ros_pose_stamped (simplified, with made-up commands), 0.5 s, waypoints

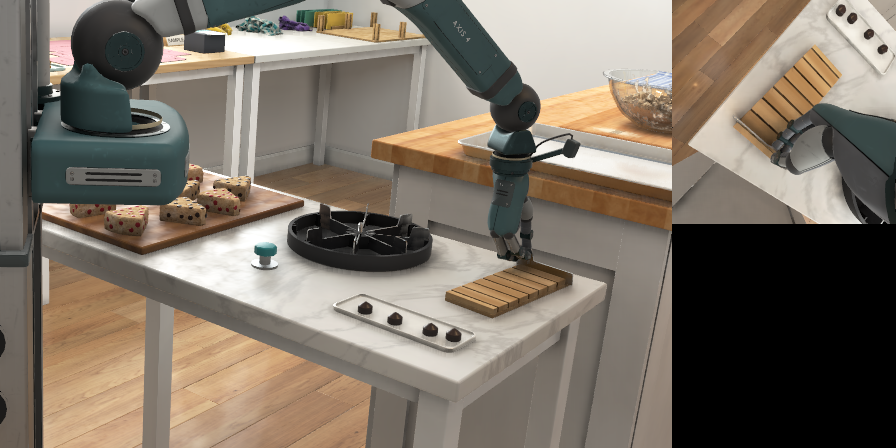R 705 108 46, 54 37 -76, -59 -47 -65, 2, tips 15 39 124, 23 56 125, 7 56 125. Base. Camera 56 -1306 534, 22 93 -30, 98 -21 8
pose: {position: {x: 0.7047, y: 0.1077, z: 0.0462}, orientation: {x: -0.841, y: 0.414, z: -0.169, w: 0.303}}
gripper: {position: 0.0017}
thumb: {thumb_x: 0.0154, thumb_y: 0.0393, thumb_z: 0.1238}
index: {index_x: 0.0235, index_y: 0.0557, index_z: 0.1246}
middle: {middle_x: 0.0069, middle_y: 0.0562, middle_z: 0.1255}
base: {forward: 0.0000, left: 0.0000, turn_left: 0.000}

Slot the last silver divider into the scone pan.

pose: {position: {x: 0.7028, y: 0.1071, z: 0.0565}, orientation: {x: -0.837, y: 0.409, z: -0.183, w: 0.315}}
gripper: {position: 0.0000}
thumb: {thumb_x: 0.0154, thumb_y: 0.0443, thumb_z: 0.1218}
index: {index_x: 0.0230, index_y: 0.0534, index_z: 0.1236}
middle: {middle_x: 0.0066, middle_y: 0.0513, middle_z: 0.1234}
base: {forward: 0.0001, left: 0.0000, turn_left: 0.000}
